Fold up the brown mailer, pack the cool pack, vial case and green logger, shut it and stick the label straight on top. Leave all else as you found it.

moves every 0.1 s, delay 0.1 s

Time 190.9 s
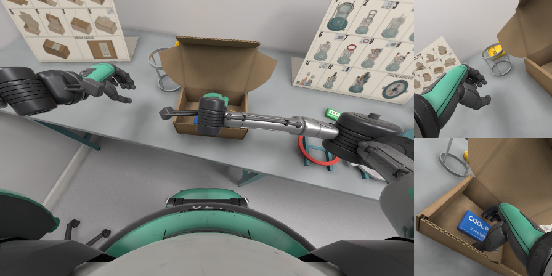C565 R505603318507599510508490599076t514501625i521592626m504592626r488591621l473596607e585569281 L441583326519595524494525403030t515475624i521431625m504430625r488430621l472428609e374517232 E500554

Rl499500500
R500497500l500498501
R500492500
R500482499500501500500
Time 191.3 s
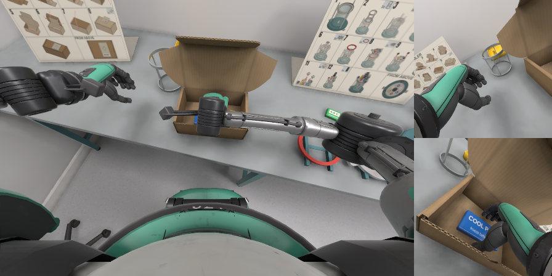C565 R505603318507599510508490599076t515501625i521592626m504593626r488593621l472596607e585569281 L441583326519595524494525403030t515475624i521431625m504430625r488430621l472428609e374517232 E500554

R501470499501502500500
R502462498503503500500
R504459496504503500500e497483513
R512462492505501502500e511476510
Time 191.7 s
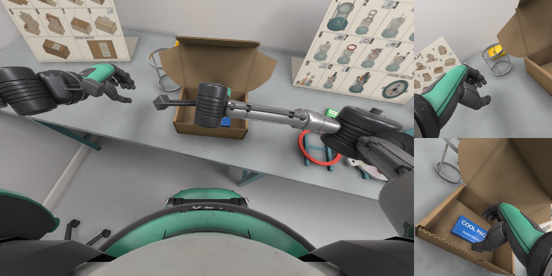C565 R506591317507599511510488599076t515501625i521592626m504593626r488593621l473594607e583567283 L441583326519595524494525403030t515475624i521431625m504430625r488430621l472428609e374517232 E500554

R524467487507499504500e528480498
R524477486506498504500e529489491
R513489492
hold
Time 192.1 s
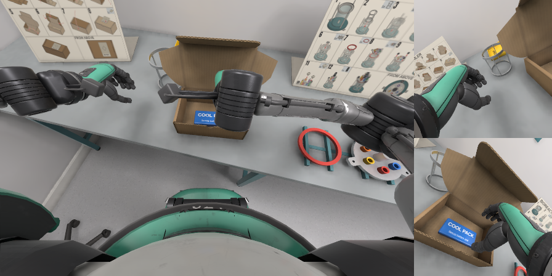C565 R513577313503598520511480597076t515501625i521592626m504593626r488593621l473594607e591559284 L441583326519595524494525403030t515475624i521431625m504430625r488430621l472428609e374517232 E500554

R498500501500500500500
hold
R500500500
R512500502495500500500t500502500i500499500r500498500l500498501 L499494502502500500500t500506500i500494500m500495500r500495500l500495500
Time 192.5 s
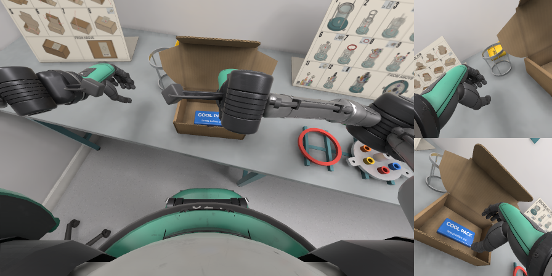C565 R514577312502598521510479597076t515501625i521592626m504593626r488593621l473594607e592559283 L441583326519595524494525403030t515475624i521431625m504430625r488430621l472428609e375517232 E500554

R531499506488500499500t500510500i500495500m500497499 L495484505504501499500t500510500i500490500m500490500r500490500l500490500
R546497507483500499500t500502500i500499500m500499500 L493477508505502498500
R551495505481500500500t500511500i500494500m500496500 L493475509506502497500
R552492502482500503500t500496500i500501500m500499500e542479466 L493475509506502497500i500498500
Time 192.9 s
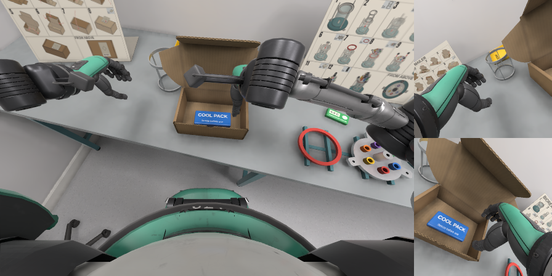C565 R525576314503600506510494599068t515507625i521589626m504591625r488591621l473592608e602557277 L440577328520594528493530405046t515483624i521423626m504422625r488422621l472420609e375511230 E500554

R553487497483499507500 L492475509506501497500
R554484494484499509500m500501500 L492476509505501497500
R554484493484499509500 L493476509505502498500
R550481499489499508500 L493475509506502498500
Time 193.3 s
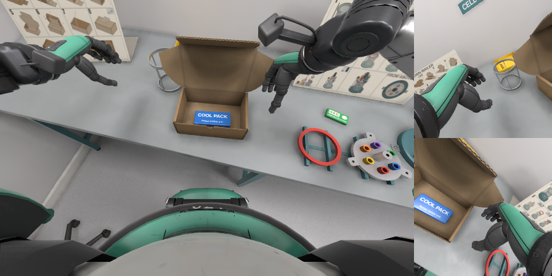C565 R548572312495598480508521598071t515504625i521590626m504590625r488591621l473592608e620546259 L436567332526590535493538408050t515485624i521421625m504421625r488420621l472418609e377506227 E500554

R541477508500499506500 L492476509506501497500
R532474516510499503500 L493476510506501497500
R527472521516499501500 L495476511507501498500
R526472523519499500500 L496476512508501499500
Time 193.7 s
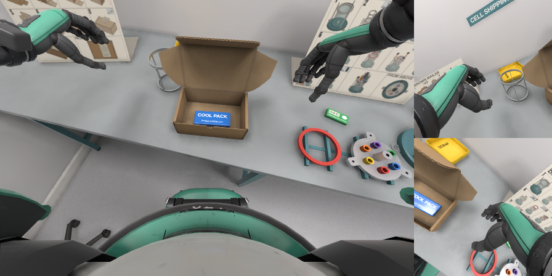C565 R566562315486596477504523597072t515504625i521590626m504590625r488591621l473592608e629534243 L434556337530586542492546412050t515485624i521421625m504421625r488420621l472418609e378503224 E500554

R526472524519500500500 L498476512508500500500
R526472524519500500500 L498476513508500499500
R525472524520499500500 L498477513509500499500
R519472526520498501500 L498477513509500499500
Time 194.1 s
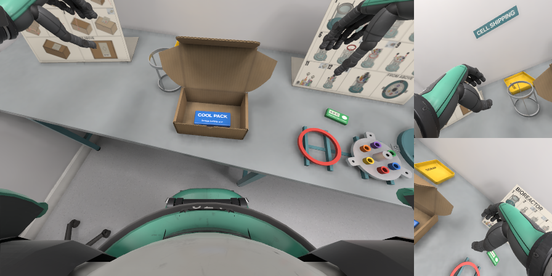C565 R578549328487599508503492600072t515503625i521590626m504590625r488591621l473592608e630520228 L432544343531579553492558419050t515485624i521421625m504420625r488420621l472418609e376507224 E500554

R509473529519497503500 L498477512508499499500
R500474533519496504500 L498477513508499499500
R495474536519495504500 L499477513509500499500
R492474537518495504500 L499477513509500499500
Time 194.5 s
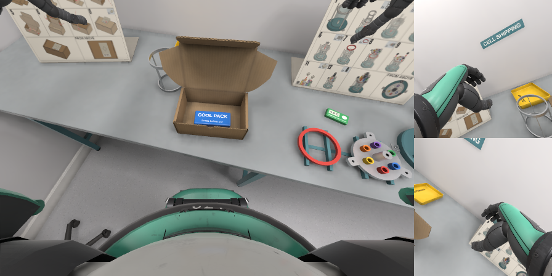C565 R582538340482593531499468595072t515503625i521590626m504590625r488591621l473592608e630520228 L432535348532572561493566425050t515485624i521421625m504420625r488420621l472418609e375512226 E500554

R492474536518495505500 L498476513508500499500
R492474536519495505500 L498477513508500499500
R492474536519495505500 L498477513509500500500
R494480528514496504500e494516523 L499482510507500500500
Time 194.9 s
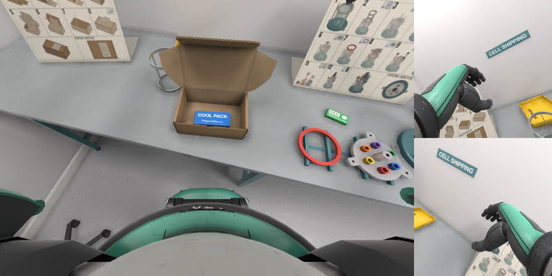C565 R578526356473580553495444582072t515503625i521590626m504590625r488591621l473592608e629531240 L431525354533564570494575434050t515485624i521421625m504420625r488420621l472418609e374518230 E500554

R497490514507498502500 L499491505e500508506
Le500500501
hold
hold
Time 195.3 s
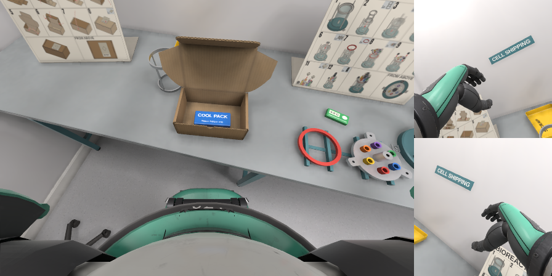C565 R576521364468572562493433574072t515503625i521590626m504590625r488591621l473592608e628535246 L431520357533559574494579439050t515485624i521421625m504420625r488420621l472418609e374522233 E500554

L500500501
hold
R500500500
R500500500
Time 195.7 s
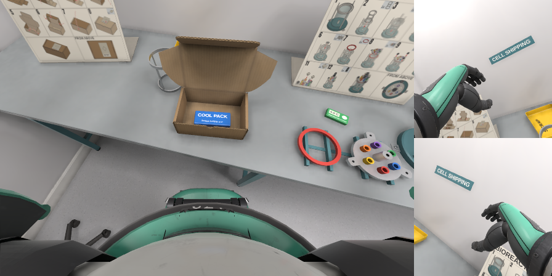C565 R576521364468572562494433574072t515503625i521590626m504590625r488591621l473592608e628535246 L431520357533559574494579439050t515485624i521421625m504420625r488420621l472418609e374523233 E500554

hold
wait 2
B500498500
B499495500
B498492500
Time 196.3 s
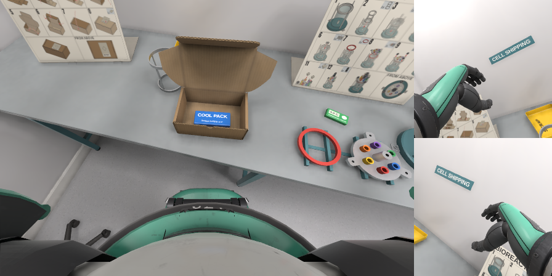C565 R576521364469572562494433574072t515503625i521590626m504590625r488591621l473592608e628535246 L431520357533559574494579439050t515485624i521421625m504420625r488420621l472418609e374523233 E500554

B497488500
B496485501
B495482501
B494479501
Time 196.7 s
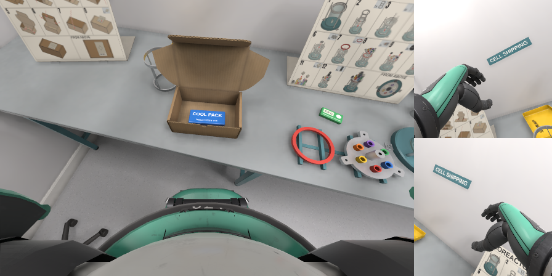C565 R576521364468572562494433574072t515503625i521590626m504590625r488591621l473592608e627535246 L431520357533559574494579439050t515485624i521421625m504420625r488420621l472418609e373523233 E500554

B493475501
B492472501
B491470501
B491467501
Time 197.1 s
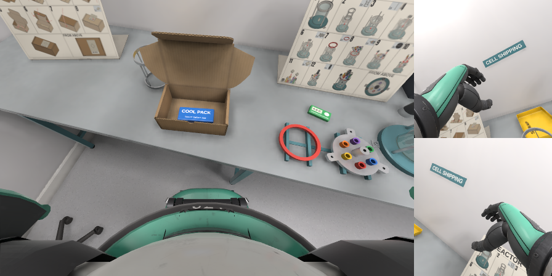C565 R576521364468572562494433574072t515503625i521590626m504590625r488591621l473592608e626535246 L431520357533559574494579439050t515485624i521421625m504420625r488420621l472418609e372523233 E500554

B490464502
B490461502
B489459501
B488457501
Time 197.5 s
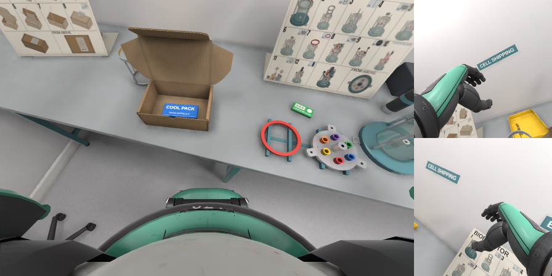C565 R576521364469572562494433574072t515503625i521590626m504590625r488591621l473592608e628535246 L431520357533559574494579439050t515485624i521421625m504420625r488420621l472418609e374523233 E500554

B487455502
B487452502
B487450502
B486449502
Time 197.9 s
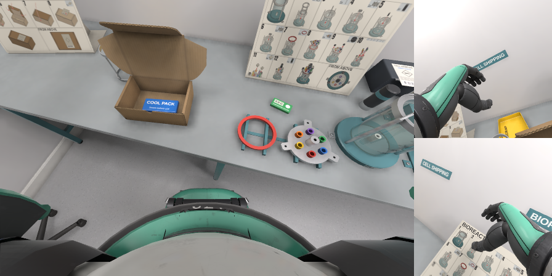C565 R576521364469572562494433574072t515503625i521590626m504590625r488591621l473592608e625535247 L431520357533559574494579439050t515485624i521421625m504420625r488420621l472418609e371523234 E500554

B485447502
B485446502
B485445502
B485444502
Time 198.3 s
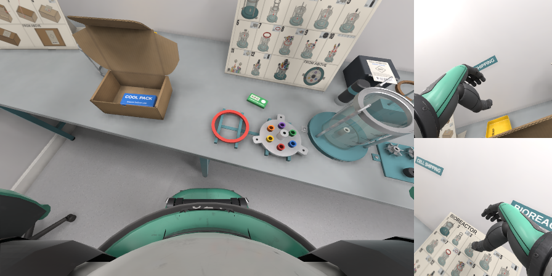C565 R576521364468572562494433574072t515503625i521590626m504590625r488591621l473592608e625535247 L431520357533559574494579439050t515485624i521421625m504420625r488420621l472418609e371523234 E500554

B485443502
B484442503
B484442503
B484442502
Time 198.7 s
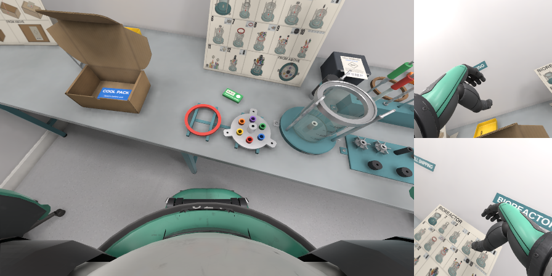C565 R576521364468572562494433574072t515503625i521590626m504590625r488591621l473592608e628535246 L431520357533559574494579439050t515485624i521421625m504420625r488420621l472418609e374523233 E500554

B484442502
B484442502
B484442502
B485443502
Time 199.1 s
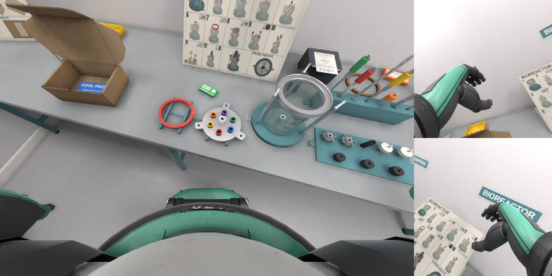C565 R576521364468572562494433574072t515503625i521590626m504590625r488591621l473592608e625535247 L431520357533559574494579439050t515485624i521421625m504420625r488420621l472418609e371523234 E500554

B485444502
B485445502
B485446502
B486447502
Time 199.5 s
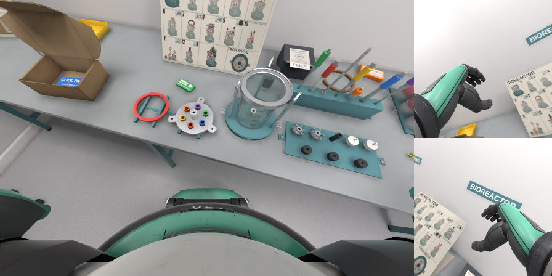C565 R576521364468572562494433574072t515503625i521590626m504590625r488591621l473592608e625535246 L431520357533559574494579439050t515485624i521421625m504420625r488420621l472418609e371523234 E500554

B486449502
B486450502
B487452502
B488455502
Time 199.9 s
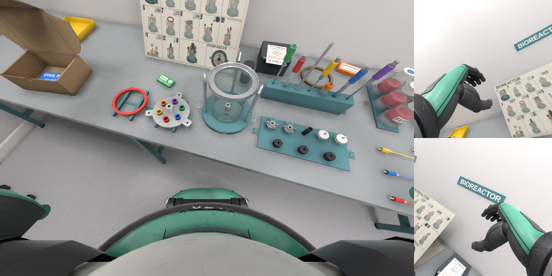C565 R576521364468572562494433574072t515503625i521590626m504590625r488591621l473592608e625535247 L431520357533559574494579439050t515485624i521421625m504420625r488420621l472418609e371523234 E500554

B488457502
B489459502
B489461501
B490464501
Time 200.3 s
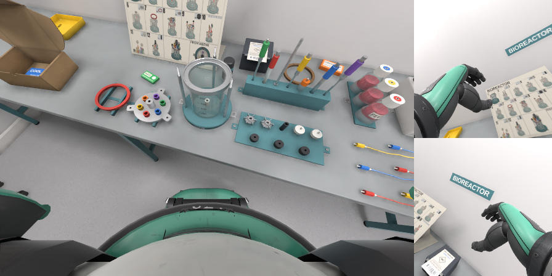C565 R576521364468572562494433574072t515503625i521590626m504590625r488591621l473592608e626535246 L431520357533559574494579439050t515485624i521421625m504420625r488420621l472418609e372523234 E500554

B491467501
B492470501
B493473501
B493476501
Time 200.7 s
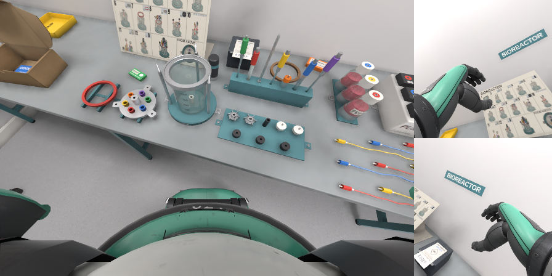C565 R576521364468572562494433574072t515503625i521590626m504590625r488591621l473592608e626535246 L431520357533559574494579439050t515485624i521421625m504420625r488420621l472418609e372523233 E500554

B494479501
B495482501
B496486501
B497489500
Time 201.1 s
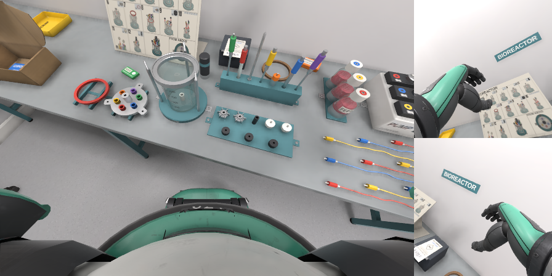C565 R576521364468572562494433574072t515503625i521590626m504590625r488591621l473592608e627535246 L431520357533559574494579439050t515485624i521421625m504420625r488420621l472418609e373523233 E500554

B498492500
B499495500
hold
hold
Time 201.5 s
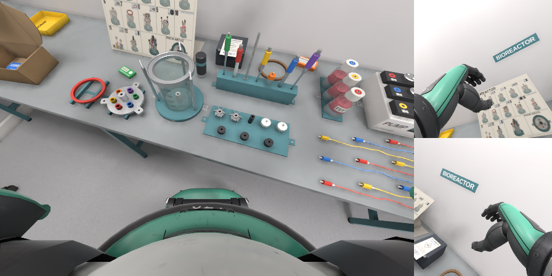C565 R576521364468572562494433574072t515503625i521590626m504590625r488591621l473592608e627535246 L431520357533559574494579439050t515485624i521421625m504420625r488420621l472418609e373523233 E500554

hold
R512517502495506500500
R525534505490512500500
R531541506488514499500
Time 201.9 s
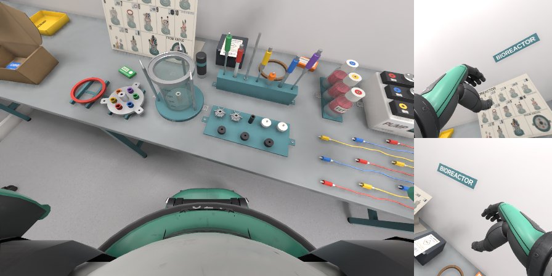C565 R580526365472575560498437578072t515503625i521590626m504590625r488591621l473592608e628535245 L431520357533559574494579439050t515485624i521421625m504420625r488420621l472418609e374523233 E500554

R531541506488514499500
R530542506488514499500
R529541506488514499500
R530541506488514499500
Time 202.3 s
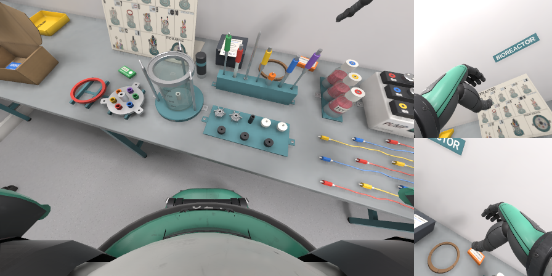C565 R594544367484585550515452586072t515503625i521590626m504590625r488591621l473592608e628536245 L431520357533559574494579439050t515485624i521421625m504420625r488420621l472418609e374523233 E500554

R530540506488514499500
R528540508488514499500
R526539512488514499500
R520536519488514500500
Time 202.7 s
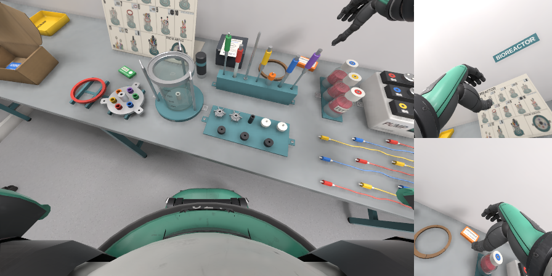C565 R606562370494593536533468589072t515503625i521590626m504590625r488591621l473592608e626541249 L431520357533559574494579439050t515485624i521421625m504420625r488420621l472418609e374523233 E500554

R514532525489514500500
R511532529489514500500e474513541
R510531530489514500500
R511530530489514500500
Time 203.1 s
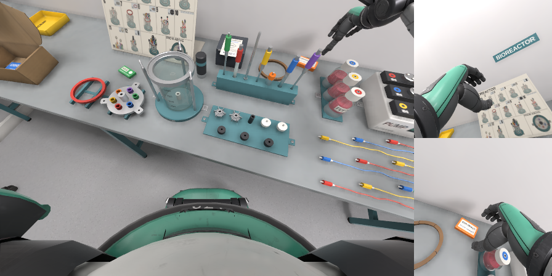C565 R613577380498598520552484584072t515503625i521590626m504590625r488591621l473592608e617548264 L431520357533559574494579439050t515485624i521421625m504420625r488420621l472418609e374523233 E500554

R510528527490513500500
R505517517494508499500
R501505506
hold
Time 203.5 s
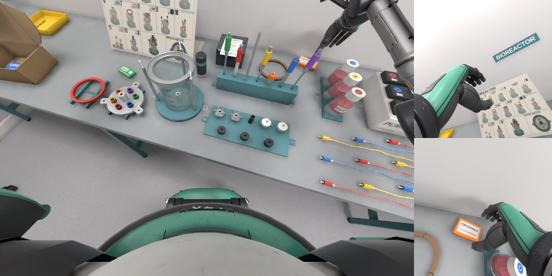C565 R617587388500600508564494577072t515503625i521590626m504590625r488591621l473592608e603549280 L431520357533559574494579439050t515485624i521421625m504420625r488420621l472418609e374523232 E500554

hold
hold
hold
R500514502
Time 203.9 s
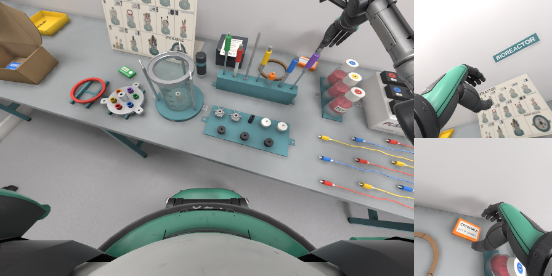C565 R617587389501600508564493577072t515503625i521590626m504590625r488591621l473592608e603549280 L431520357533559574494579439050t515485624i521421625m504420625r488420621l472418609e374523233 E500554

R500528503
R500533504500499500500
R500529504
R500524502
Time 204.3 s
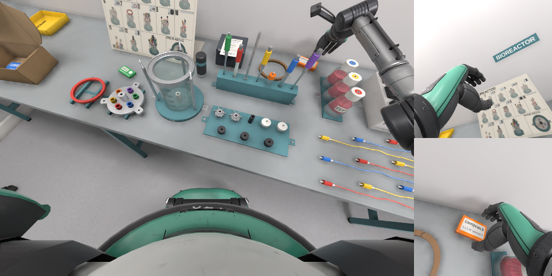C565 R617598390501600508563493577072t515503625i521590626m504590625r488591621l473592608e601552281 L431520357533559574494579439050t515485624i521421625m504420625r488420621l472418609e374523233 E500554

R500517501501500500500
R500509501
hold
hold
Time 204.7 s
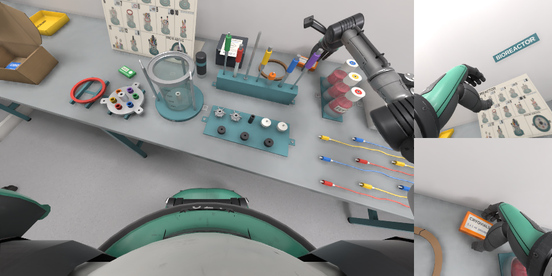C565 R617604391501600509563493577072t515503625i521590626m504590625r488591621l473592608e598554282 L431520357533559574494579439050t515485624i521421625m504420625r488420621l472418609e374523233 E500554

hold
hold
R500499499
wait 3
Rt500504500i500496500m500495500r500495500l500495501
hold
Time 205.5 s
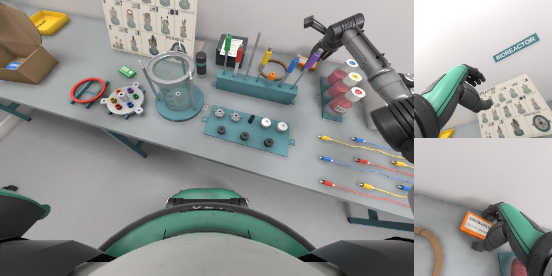C565 R617604391501600509563493577072t515503625i521590626m504590625r488591621l473592608e599554281 L431520357533559574494579439050t515485624i521421625m504420625r488420621l472418609e374523233 E500554

Ri500496500m500495500r500495500l500495501
Rt500503500i500496500m500495500r500495500l500495500
Rt500503500i500496500m500495500r500495500l500495500
Rt500503500i500495500m500495500r500495500l500496500
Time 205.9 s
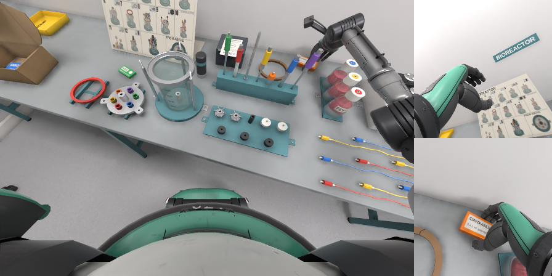C565 R617604391501600509563493577062t515508625i521585626m504584625r488584621l473584609e599554281 L431520357533559574494579439050t515485624i521421625m504420625r488420621l472418609e374523233 E500554

Rt500504500i500495500m500495500r500495500l500496500
Rt500504500i500495500m500495500r500495500l500496500
Rt500504500i500495500m500495500r500495500l500496500
Rt500499500i500495500m500500499r499500500l500496500
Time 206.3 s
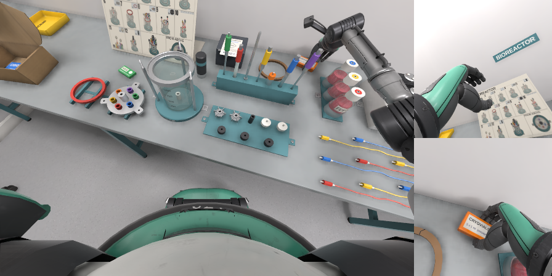C565 R617604391501600509563493577053t516510625i521579626m504578626r488579622l473579609e599554281 L431520357533559574494579439050t515485624i521421625m504420625r488420621l472418609e374523233 E500554

Ri500495500m500501500r500501500l500496500
Rt500505500i500499500m500499500r500499500
Rt500512499i500497499m500496500r500499500l500498500
Rt500517498i500495499m500495499r500498500
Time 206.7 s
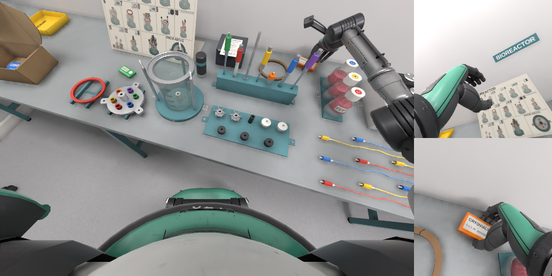C565 R617604391501600509563493577053t515509625i521577626m504578625r488578622l473575609e599554281 L431520357533559574494579439050t515485624i521421625m504420625r488420621l472418609e374523233 E500554

Rt500514499
Rt500514499i499492499m500494499r500498500l500498500
hold
hold
R500488497i500492499r500498500
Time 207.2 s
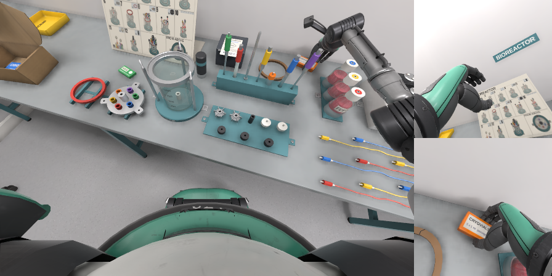C565 R617604391501600509563493577050t516511625i521577625m504577625r487578622l473573609e599554281 L431520357533559574494579439050t515485624i521421625m504420625r488420621l472418609e374523233 E500554

R499475495
R499461495
R497453493501499500500e515485494
R494454485505494500500
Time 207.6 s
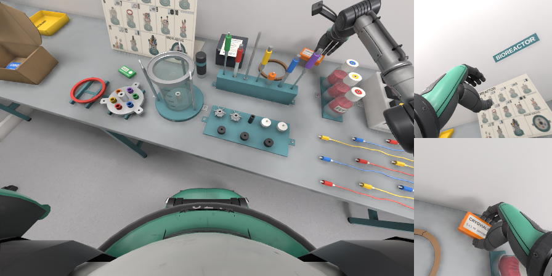C565 R616590388501600510562492578050t516511625i521577625m504577626r487577622l473573609e604551279 L431520357533559574494579439050t515485624i521421625m504420625r488420621l472418609e374523233 E500554

R491461475509489500500
R490466469510487500500
R490466469511486500500
R489466470511485500500
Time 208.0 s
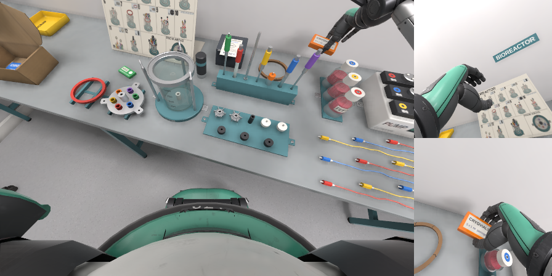C565 R612575379499598522550481584050t516511625i521577625m504577625r487577622l473573609e615549267 L431520357533559574494579439050t515485624i521421625m504420625r488420621l472418609e374523233 E500554

R487466471511485500500
R480463478512486500500
R473461487512486501500
R470460492511485501500
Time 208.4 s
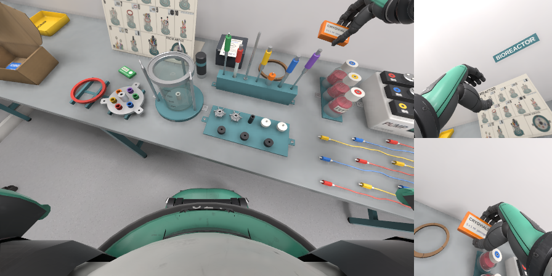C565 R605560369494592539532465588050t516511625i521576625m504577625r487577622l473573609e625542250 L431520357533559574494579439050t515485624i521421625m504420625r488420621l472418609e374523233 E500554

R469459494511485501500
R469458494512486501500
R469459493512486501500t499515498i500493499r501497499
R469460493512486501500
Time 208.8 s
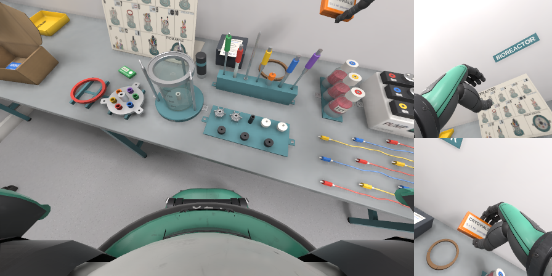C565 R591542367484584551513450586050t516511625i521576625m504577625r487577622l473573609e628538245 L431520357533559574494579439050t515485624i521421625m504420625r488420621l472418609e374523233 E500554

R469459493512486501500e501493499
R469459494512486501500
R472462494511487501500r500499500
R482477496507492501500
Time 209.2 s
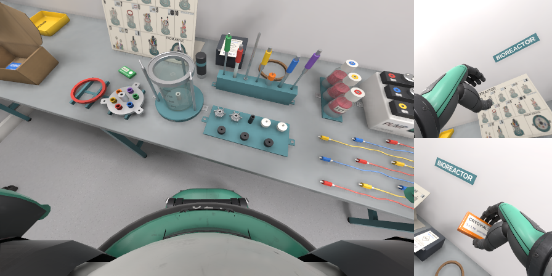C565 R577525364472574561496436577050t515511624i521576625m504577625r488577621l473573609e628535245 L431520357533559574494579439050t515485624i521421625m504420625r488420621l472418609e374523233 E500554

R494491499
hold
hold
hold
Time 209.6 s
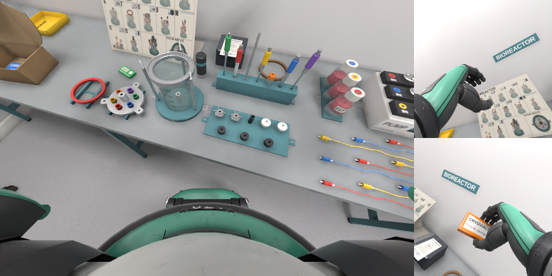C565 R574521364469572562493433574050t515511624i521576625m504577626r488577622l473573609e627536247 L431520357533559574494579439050t515485624i521421625m504420625r488420621l472418609e374523233 E500554

hold
B500501500
B501504499
B501509499
B502514498
B503520497
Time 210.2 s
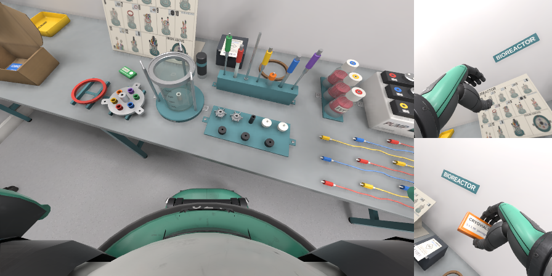C565 R574521364468572562494433574050t515511624i521576625m504577626r488577622l473573609e627536247 L431520357533559574494579439050t515485624i521421625m504420625r488420621l472418609e373523233 E500554

B504524496
R498500500 B504529496
B505533495
B505538494
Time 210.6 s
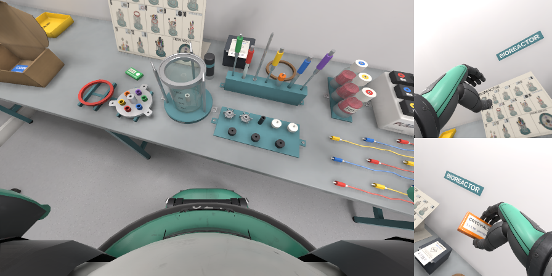C565 R574521364468572562493433574050t515511624i521576625m504577626r488577622l473573609e627536246 L431520357533559574494579439050t515485624i521421625m504420625r488420621l472418609e373523233 E500554

B506541494
B507545493
B507549493
B508553492
